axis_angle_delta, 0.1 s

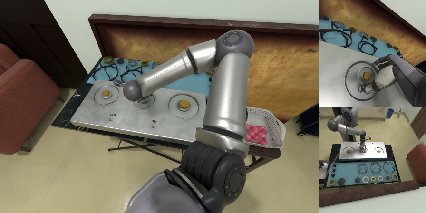R 457 -242 821, 30 8 -95, 19 -98 -2, 45, tips 12 0 104, 12 78 105, 5 37 57, -8 35 51. Base. Head -40 55. Camera 106 -48 1294, 44 -37 -82, -64 -77 0

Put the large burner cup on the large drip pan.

position: 0.0 0.0 3.3; gripper: 4.5; index: 0.0 0.1 0.0; middle: 0.0 0.0 0.5; ring: 0.0 -0.1 0.4
base: 0.0 0.0 0.0
head: 0.1 0.0
